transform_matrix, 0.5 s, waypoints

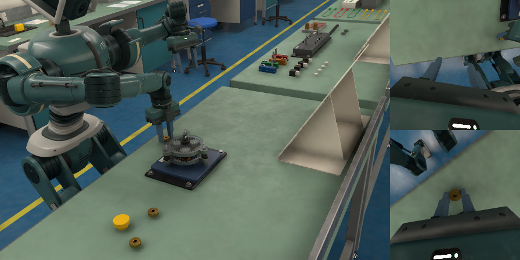R 315 94 16, 1 1 -100, 35 94 1, 28. L 272 326 186, 19 -8 -98, -36 -93 0, 61. Base. Camera 1059 -863 669, -48 74 -46, 85 52 -6
right matrix: -0.939 0.345 0.007 0.315 0.345 0.938 0.008 0.094 -0.004 0.010 -1.000 0.016; gripper: 0.028
left matrix: 0.914 -0.357 0.191 0.272 -0.349 -0.934 -0.078 0.326 0.206 0.005 -0.978 0.186; gripper: 0.061
base: 0.000 0.000 0.000

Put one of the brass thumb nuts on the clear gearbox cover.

right matrix: -0.935 0.356 0.007 0.315 0.356 0.935 0.006 0.094 -0.005 0.009 -1.000 0.043; gripper: 0.022
base: 0.000 0.000 0.001
